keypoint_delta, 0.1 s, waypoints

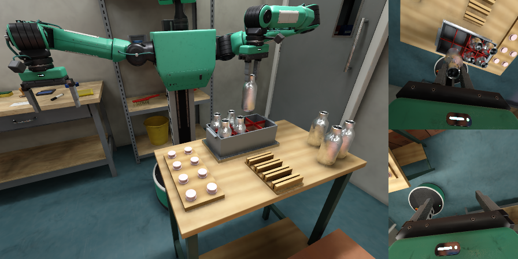R -470 209 584, 0 100 0, -96 0 -28, 110. L 223 179 752, 0 100 0, -86 0 -51, 32. Base. Camera 466, -2 48 88, 100 4 0

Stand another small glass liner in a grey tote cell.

R501499500500500500500500500 L485511493508501505491501495 B500500500
